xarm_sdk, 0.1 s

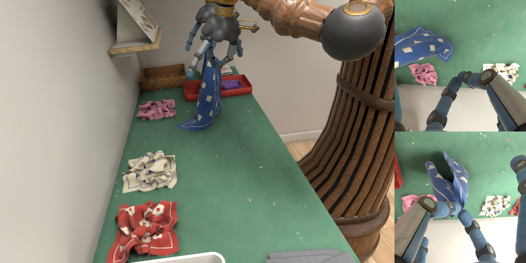R 601 -112 340, 16 20 -97, 59 77 26, 0, tips 0 -12 175, 116 0 177, 0 7 173, -116 0 177. L 600 115 340, 17 -20 -97, -61 75 -26, 0, tips 0 7 177, 131 0 168, 0 -9 179, -131 0 168. Base. Camera 705 1048 644, -1 -85 -52, -99 7 -10
right.set_servo_cartesian([601.0, -111.9, 339.8, 165.2, 0.4, 142.6])
right.set_gripper_position(0)
right.move_thumb(0.0, -11.7, 174.9)
right.move_index(116.0, -0.2, 176.9)
right.move_middle(0.0, 7.4, 173.2)
right.move_ring(-115.7, -0.3, 177.3)
left.set_servo_cartesian([599.8, 115.0, 339.8, -165.0, 0.2, -141.1])
left.set_gripper_position(0)
left.move_thumb(0.0, 7.3, 177.0)
left.move_index(131.3, 0.0, 168.2)
left.move_middle(0.5, -9.0, 179.3)
left.move_ring(-131.3, -0.1, 168.3)
base.move(0.0, 0.0, 0.0)

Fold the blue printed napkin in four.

right.set_servo_cartesian([602.3, -112.0, 338.9, 165.3, 0.2, 142.7])
right.move_thumb(0.0, 0.3, 166.9)
right.move_index(115.7, -0.1, 177.0)
right.move_middle(0.0, -9.3, 161.6)
right.move_ring(-115.3, -0.2, 177.5)
left.set_servo_cartesian([600.5, 115.1, 338.7, -165.2, 0.0, -141.2])
left.move_thumb(0.0, 6.0, 176.8)
left.move_index(131.4, 0.0, 168.1)
left.move_middle(0.5, -3.5, 176.3)
left.move_ring(-131.2, -0.1, 168.4)
